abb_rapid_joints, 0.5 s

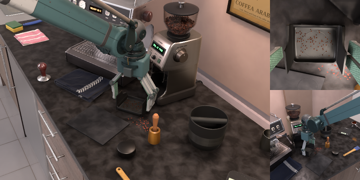R joints -26 40 126 0 90 164, 859 408 42, 0 0 -100, 67 -75 0, 144. Torso joints 176. Camera 419 -577 830, 34 75 -56, 92 -40 2
MoveAbsJ [-26.2,40.1,126.2,0.0,89.9,164.5], vmax, fine, tool0;
g_MoveTo 143.9;
Set_torso [176.4];

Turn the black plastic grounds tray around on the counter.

MoveAbsJ [-26.2,40.2,126.3,-0.1,90.0,164.5], vmax, fine, tool0;
g_MoveTo 110.9;
